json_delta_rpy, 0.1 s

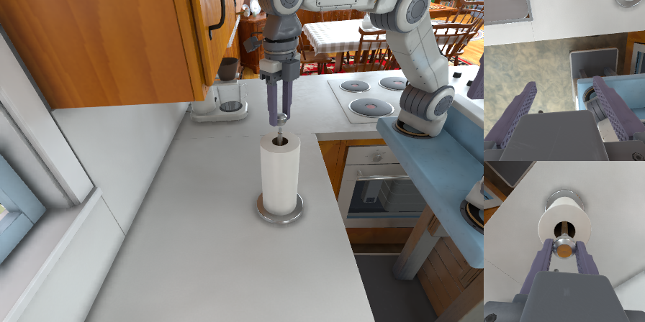R 724 20 304, 0 0 -100, 75 67 0, 31. L 521 317 467, 0 0 -100, 0 -100 0, 80. Camera 759 557 599, 10 -78 -61, -99 -5 -8

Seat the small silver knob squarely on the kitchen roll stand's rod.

{"right": {"position": {"x": 0.2, "y": 0.8, "z": -2.7}, "grip": 0.00}}
